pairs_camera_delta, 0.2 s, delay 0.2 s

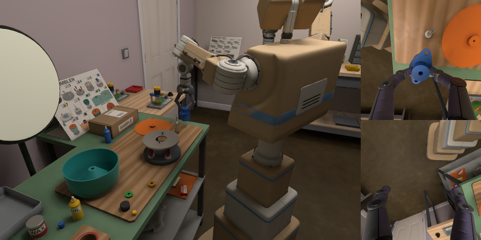R 488 -292 1333, 1 90 44, -80 27 -53, 126, tips 0 -74 146, 0 74 147. L 27 -64 1285, 1 89 45, -96 -12 26, 31, tips 0 24 145, 0 -24 146. Base. Camera 1495, -1 -90 -45

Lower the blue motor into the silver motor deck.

R: position x=+0 y=+0 z=+0 | L: position x=-18 y=-53 z=-75 rotation rx=-0.6 ry=-4.5 rz=-2.5 grip=-15 thumb thumb_x=+0 thumb_y=-20 thumb_z=-8 index index_x=+0 index_y=+31 index_z=-13 | base forward=+0 left=+0 turn_left=+0.0
